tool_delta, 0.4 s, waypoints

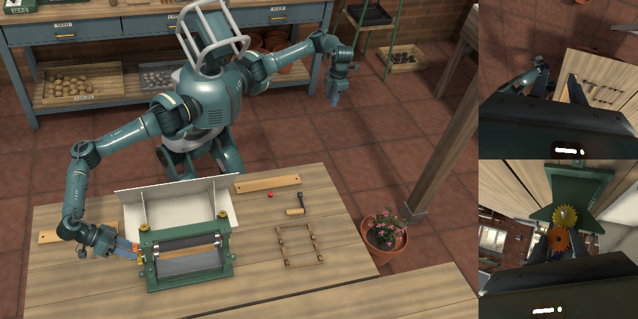R -280 1213 730, 85 52 -4, -22 42 88, 41. L 416 1058 1339, 0 100 0, 25 0 -97, 38. Base. Camera 1372, 4 73 69, 100 -5 0

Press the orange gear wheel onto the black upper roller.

R498500504500500500490 L500500500 B500500500
